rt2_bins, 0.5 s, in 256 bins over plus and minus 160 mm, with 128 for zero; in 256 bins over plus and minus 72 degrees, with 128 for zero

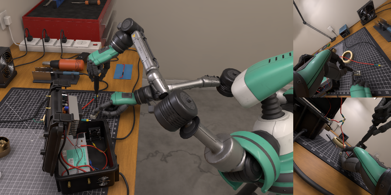R 646 361 -7, 33 40 -86, 54 66 52, 0, tips 33 78 94, 29 110 122, 5 40 64, -10 37 59, -22 37 55. L 678 377 161, 3 12 -99, -49 -86 -12, 3, tips 18 -36 124, 17 -63 126, 7 -45 63, -10 -43 56, -22 -42 51. Camera -68 869 685, 58 -58 -56, -69 -72 3

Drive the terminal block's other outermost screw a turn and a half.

0 128 128 128 128 128 128 255 128 128 128 127 129 128 128 128 128 128 128 128 128 128 128 128 128 124 128 128 128 255 128 128 128 128 128 128 128 128 128 128 128 128 128 128 128
